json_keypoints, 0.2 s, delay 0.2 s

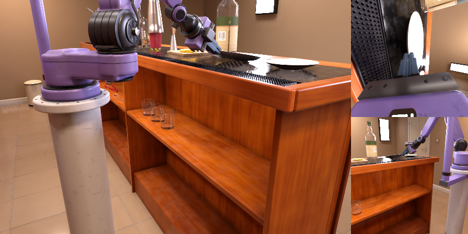R 484 105 1051, 82 21 -53, 52 13 85, 2. Camera -70 -632 1126, 45 83 -32, 88 -48 -2
{"arm": {"points": [385.8, 79.8, 1114.7, 478.4, 103.9, 1041.3, 489.9, 106.8, 1060.3]}}

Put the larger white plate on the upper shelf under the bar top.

{"arm": {"points": [367.7, 74.6, 1100.7, 453.9, 97.5, 1017.5, 477.1, 103.3, 1054.9]}}
